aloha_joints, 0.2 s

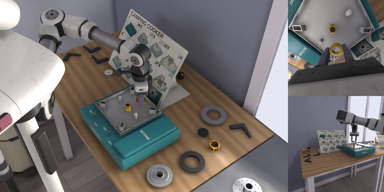R joints -36 105 89 124 78 83 -35, 595 -179 131, 1 0 -100, 79 62 1, 40. Torso joints 600. Base. Camera -202 -727 1089, 60 40 -70, 55 -83 -1
[-0.630, 1.831, 1.556, 2.165, 1.353, 1.440, -0.619, 0.36, 0.600, 0.000, 0.000, 0.000]

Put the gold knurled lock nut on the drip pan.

[-0.745, 1.832, 1.537, 2.279, 1.351, 1.432, -0.618, 0.01, 0.600, 0.000, 0.000, 0.000]
